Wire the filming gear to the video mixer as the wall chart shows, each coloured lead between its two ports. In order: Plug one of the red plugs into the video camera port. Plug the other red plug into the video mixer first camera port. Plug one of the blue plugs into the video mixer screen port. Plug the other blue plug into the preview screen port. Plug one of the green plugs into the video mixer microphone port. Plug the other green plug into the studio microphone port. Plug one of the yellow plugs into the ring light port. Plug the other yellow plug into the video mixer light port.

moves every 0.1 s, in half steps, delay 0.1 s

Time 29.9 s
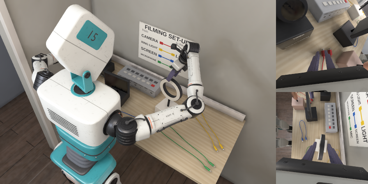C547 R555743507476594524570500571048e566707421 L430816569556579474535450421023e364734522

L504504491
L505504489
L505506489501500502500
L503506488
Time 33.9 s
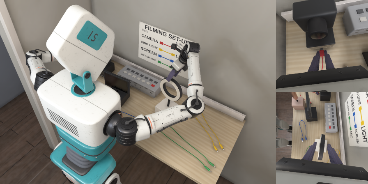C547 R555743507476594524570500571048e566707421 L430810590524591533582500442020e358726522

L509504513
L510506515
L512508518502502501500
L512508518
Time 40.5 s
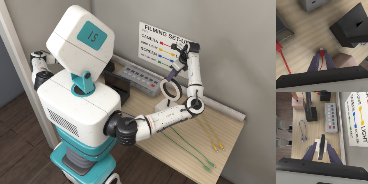C547 R555743507476594524570500571048e566707421 L437819554523596485548476415023e363729524

L501502498527500513496
L500502500522500512500
L500504500516500508500
L500506500509500504500
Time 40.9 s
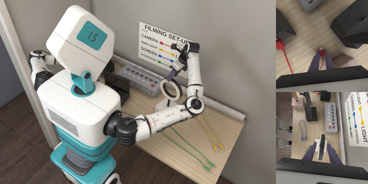C547 R555743507476594524570500571048e566707421 L436819554513599504549497413020e362727524

L500508500
hold
hold
L501496504500500500490
L502480509503496497490
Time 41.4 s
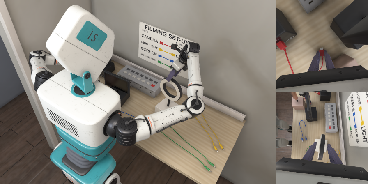C547 R555743507476594524570500571048e566707421 L436819554512599507549500413020e362728524

L504450516506492493490
L505424522506490491500
L508414523508488494500
L513416522510486494500
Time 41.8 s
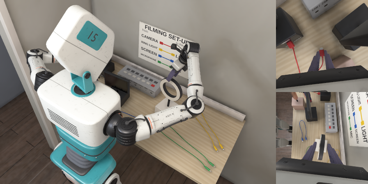C547 R555743507476594524570500571048e566707421 L437809557516598512554502416020e359724523

L523428523507486496500
L535440526505486497500
L552460532502484501500
L563480535498482501500
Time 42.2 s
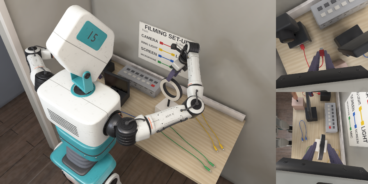C547 R555743507476594524570500571048e566707421 L444792563517596520564504423020e364721526

L571502535495482503500e585508531
L572522533495482505500e594510527
L563542527493482504500
L555558521491484502500
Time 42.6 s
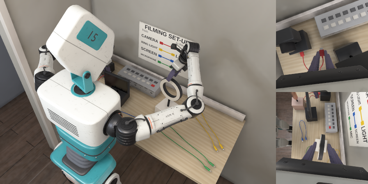C547 R555743507476594524570500571048e566707421 L457792570512598517573503432020e379722531

L545570510493484502500
L537572499495486503500
L528556495496490501500
L518534496498492499500
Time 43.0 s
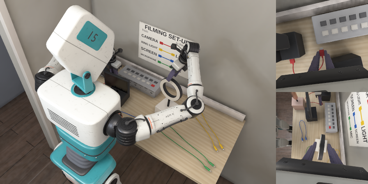C547 R555743507476594524570500571048e566707421 L468806573508599512581501441020e396729531

L509516498
hold
hold
hold
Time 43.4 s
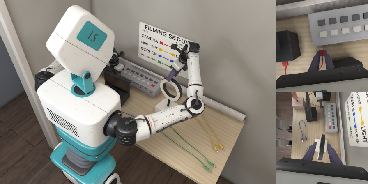C547 R555743507476594524570500571048e566707421 L471811572508599512583500444020e399731531

L505500505
L510500511
L513500514
L511502513
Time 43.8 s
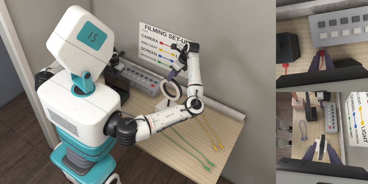C547 R555743507476594524570500571048e566707421 L472811574508599511583500444020e401731531

L509504513
L510508515
L512510518
L512512518
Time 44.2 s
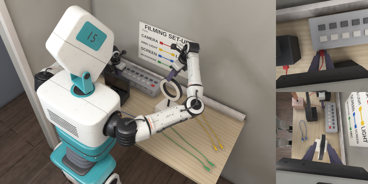C547 R554742507476594524570499571048e566707421 L473811575507599511583500444020e405731530

L510512515
L510512517
hold
hold
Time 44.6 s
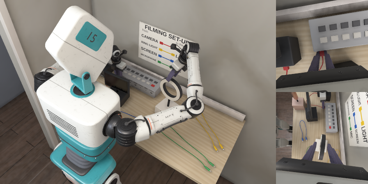C547 R554742507476594524570499571048e566707421 L474811576507599510583500444020e408731530

L506506510
L499502502
L499502498
L499502498
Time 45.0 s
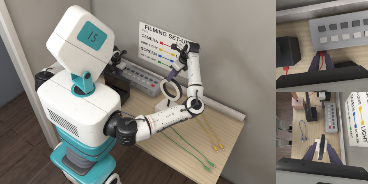C547 R555743507476594524570500571048e566707421 L474811576507599511583500444020e406731530

hold
L499500498
hold
hold
L500502500499500502510
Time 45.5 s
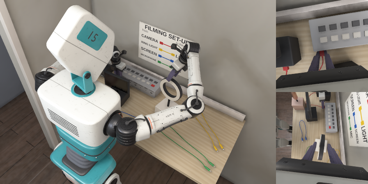C547 R555743507476594524570500571048e566707421 L474811576508599512583500444020e405731530

L500502500499500502509
hold
L500500500
L500490500
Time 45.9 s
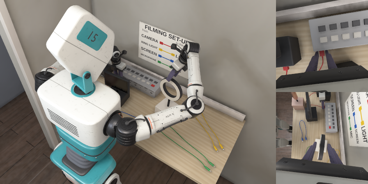C547 R555743507476594524570500571048e566707421 L474811576507599512583501444029e405731530

L499476498
L494462492
L489450487
L487442478
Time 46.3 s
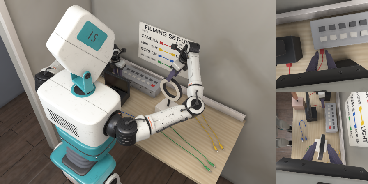C547 R555743507476594524570500571048e566707421 L473805575507599512583501444029e403729531

L484440475
L483448477
L486460482
L494478490
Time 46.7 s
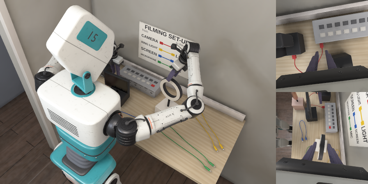C547 R555743507476594524570500571048e566707421 L470793570508599512583501444029e396724533

hold
hold
L500500500
L502500499500502500500
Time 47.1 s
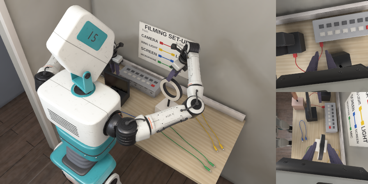C547 R555743507476594524570500571048e566707421 L469791569507599512583501444029e394723533

L515500490501506498500
L531498475503514497500
L556496459507524498500
L576494448509530496494
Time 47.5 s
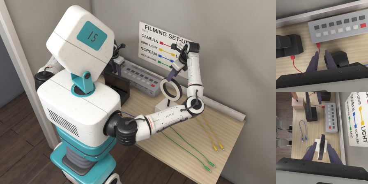C547 R555743507476594524570500571048e566707421 L474791565510599513578500437029e395723533

L586492442511532497500
L588492440511534497500
L587492438509536496500
L581494434509536498500
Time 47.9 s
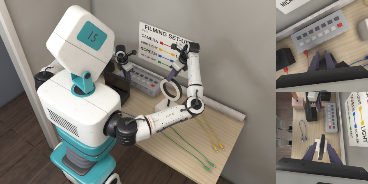C547 R555743507476594524570500571048e566707421 L493789552516597517559505420023e406723532

L575500427509538498500
L566506420509538498500
L552512410511540499500
L539516405513540499500
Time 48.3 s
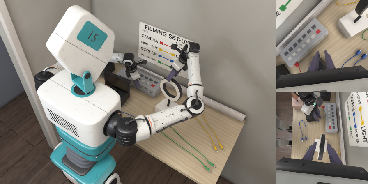C547 R555743507476594524570500571048e566707421 L509789535522596519533511406023e418724529

L526522401513538499500
L518524401515538498500
L513524402517536498500e528504487
L511524402516534500500e538504481
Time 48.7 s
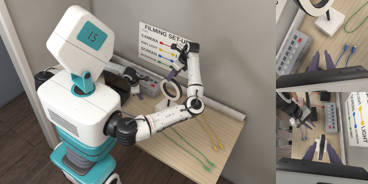C547 R555743507476594524570500571048e566707421 L515794513529593523504522403023e425727526

L509526401520532501500
L506532405523530500500
L506542413525530500500
L508548423525530500500
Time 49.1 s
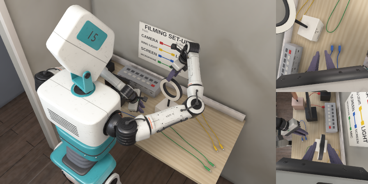C547 R555743507476594524570500571048e566707421 L517801491535589530481538410023e435729520

L505544448519522499500
L503532472513512499500
L501518490506506500500
hold
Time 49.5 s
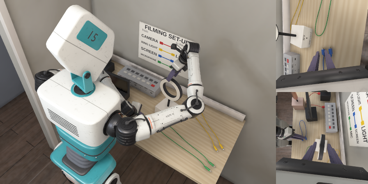C547 R555743507476594524570500571048e566707421 L518809481540584537469550419023e443734513

hold
hold
L500510500
L501522502
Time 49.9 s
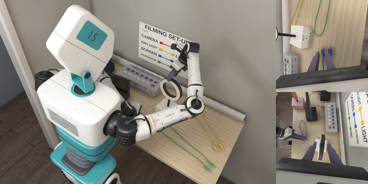C547 R555743507476594524570500571048e566707421 L518810481541584536468550420023e443734512

L501526502
L501526502499502502500
L500520500
L498516499
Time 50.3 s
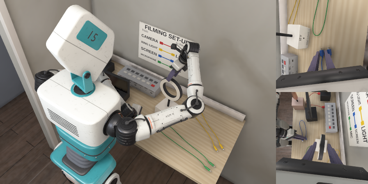C547 R555743507476594524570500571048e566707421 L518815482541584536468550420022e443736511

L499516504
L500516506
L500512508
L501506511
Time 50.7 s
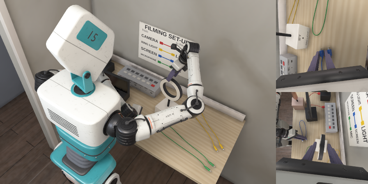C547 R555743507476594524570500571048e566707421 L519816483541584536468550420023e443737511

L503506513498500501500
L503508513495500503500
L502508509488500505500
L500506506481498508500
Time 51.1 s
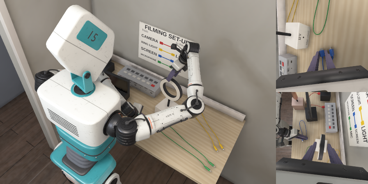C547 R555743507476594524570500571048e566707421 L520817485540585534467548419023e442737512

L500508508477498510500
L500506506472500511500
L500506506470500511500
L499504504468500512496
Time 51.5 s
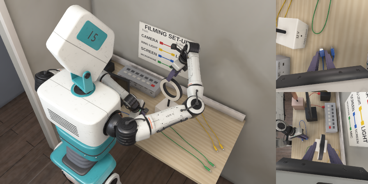C547 R555743507476594524570500571048e566707421 L519818487532593516464528411023e438735516

L499502502468500512500
L499502502473500509500
L499502502480500507500
L500502500486500505505
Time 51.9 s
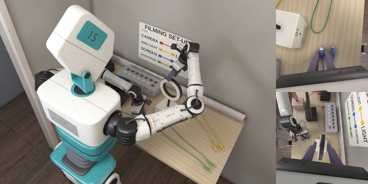C547 R555743507476594524570500571048e566707421 L519819487524597495463505407020e435736518

L500506500
L500508500
hold
L500506500499500502500
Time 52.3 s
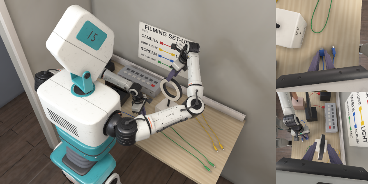C547 R555743507476594524570500571048e566707421 L519819487523597491463500407020e435736517

hold
hold
L501492504502492499490
L503474511503482497500
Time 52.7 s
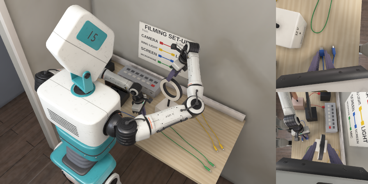C547 R555743507476594524570500571048e566707421 L519819487523597491463500407020e435736517

L508450525504468493500
L509434537504454491500
L509442552504448493500
L512458563502448492500
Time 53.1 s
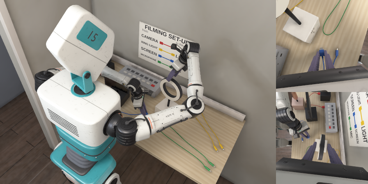C547 R555743507476594524570500571048e566707421 L521808494529596501491504400020e432732521

L516474574500446494500
L514488582497446497500
L515498585497446497500
L513504584494446498500
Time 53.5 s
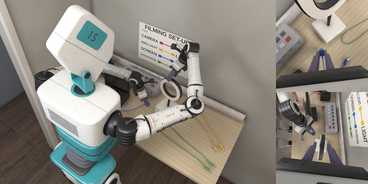C547 R555743507476594524570500571048e566707421 L524803511530595512533502405020e431730522

L510506581494446500500
L505510576493446502500
L505520561495450503500
L505528545497456505500
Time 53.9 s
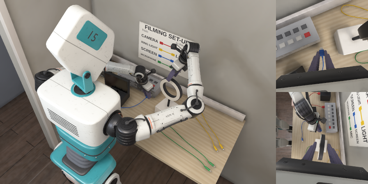C547 R555743507476594524570500571048e566707421 L526805529522596517568497427020e435731519

L506528526498468508500
L503524511500482506500
L501514502501492502500
hold
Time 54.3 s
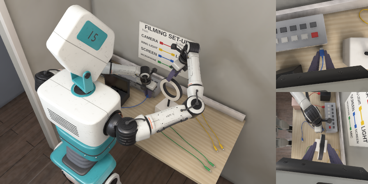C547 R555743507476594524570500571048e566707421 L527811533513597520582500443020e443732513

hold
hold
L504500507
L507500512
L509500515
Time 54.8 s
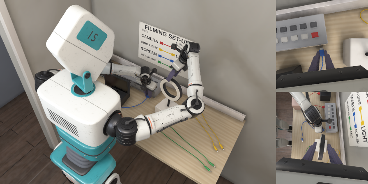C547 R555743507476594524570500571048e566707421 L527811534514597520582500443020e444732512

L510502515
L509502513
L509504513
L512506518
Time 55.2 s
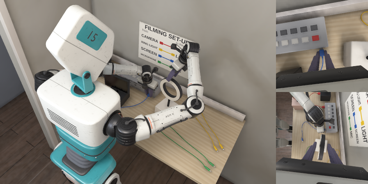C547 R555743507476594524570500571048e566707421 L528811536513597519583500444020e447732510

L515508522
L513512522
L509512519
hold
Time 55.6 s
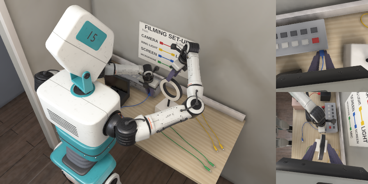C547 R555742507476594524570500571048e566707421 L530811538513597519583500444020e450731507

L507510514
L500504506
L494500498
L493500494
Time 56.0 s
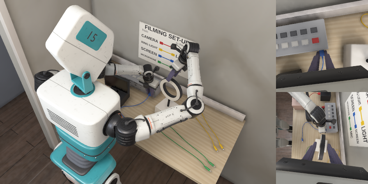C547 R555743507476594524570500571048e566707421 L530811538513597519583500444020e450731507

L491498494
hold
hold
hold
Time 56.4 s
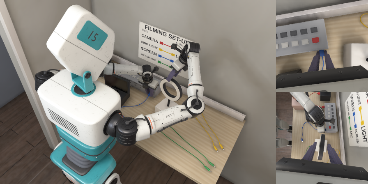C547 R555743507476594524570500571048e566707421 L530811538514597520582500443020e448731510

hold
L499500498499500502510
L500500500499500502509
hold
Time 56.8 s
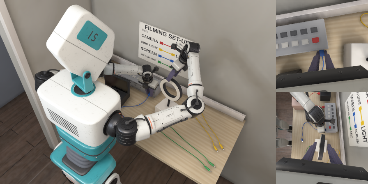C547 R555743507476594524570500571048e566707421 L530811538514597520582500443020e448731509

hold
L500490500
L499476498
L494462492
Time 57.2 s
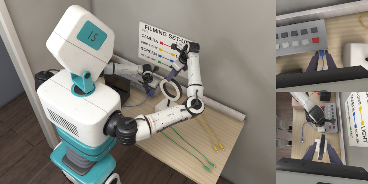C547 R555743507476594524570500571048e566707421 L530809538514597520582500443029e448731509

L489452487
L485442479
L482440475
L485446478
